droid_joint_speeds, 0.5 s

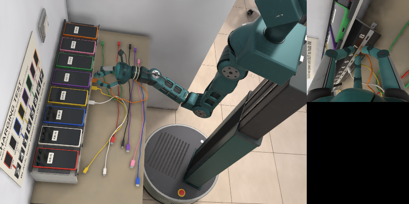R joints 0 -6 110 -95 22 -78, 560 96 88, 80 36 -48, -45 -17 -88, 21, tips 0 -19 152, 16 9 153, -17 10 153. Torso joints 663. Base. Camera 205 733 1228, 7 -49 -87, -89 -41 17

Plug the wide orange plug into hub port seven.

[0.01, -0.01, 0.04, -0.05, 0.01, 0.06, 0.86, 0.000, 0.000, 0.000, 0.000, 0.000, 0.000, 0.000, 0.000, 0.000, 0.000, 0.000, 0.000, 0.000]
